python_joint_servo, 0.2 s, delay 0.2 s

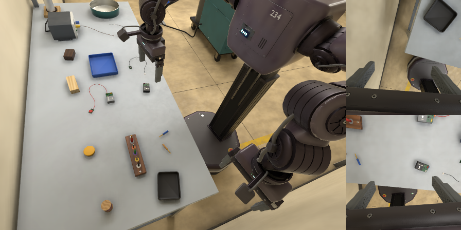R joints 122 26 -116 96 -75 27 158, 499 -115 193, 0 0 -100, 0 -100 0, 110. L joints -37 134 29 98 -68 31 128, 492 359 189, 0 0 -100, 0 -100 0, 110. Torso joints 734. Camera 750 334 637, -40 -43 -81, -84 53 13
right.servo_j([2.132, 0.447, -2.031, 1.684, -1.318, 0.473, 2.751])
right.gripper.move(0.110)
left.servo_j([-0.639, 2.331, 0.498, 1.708, -1.186, 0.540, 2.242])
left.gripper.move(0.110)
torso.move(0.734)

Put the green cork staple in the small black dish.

right.servo_j([2.140, 0.444, -2.030, 1.681, -1.322, 0.481, 2.749])
left.servo_j([-0.630, 2.335, 0.498, 1.704, -1.195, 0.550, 2.236])
torso.move(0.692)
